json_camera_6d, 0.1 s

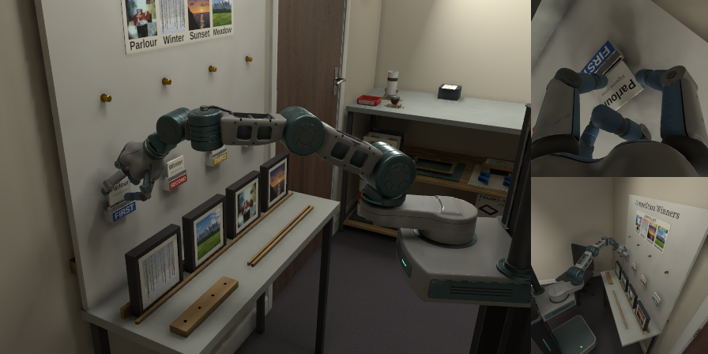R -365 16 1240, -65 49 58, -59 -80 1, 0, tips 0 -37 158, 45 0 159, 0 -24 98, -45 0 160. Camera 809, 1 -92 -38
{"arm": {"position": [-0.365, 0.016, 1.240], "rotation": [-0.472, 0.334, -0.816, -0.594, -0.804, 0.014], "gripper": 0.000, "thumb": [0.000, -0.037, 0.158], "index": [0.045, 0.000, 0.159], "middle": [0.000, -0.024, 0.098], "ring": [-0.045, 0.000, 0.160]}}

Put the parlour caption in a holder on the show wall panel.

{"arm": {"position": [-0.364, 0.018, 1.241], "rotation": [-0.480, 0.340, -0.809, -0.588, -0.809, 0.009], "gripper": 0.000, "thumb": [0.000, -0.037, 0.157], "index": [0.032, 0.000, 0.156], "middle": [0.000, -0.024, 0.099], "ring": [-0.031, 0.000, 0.157]}}
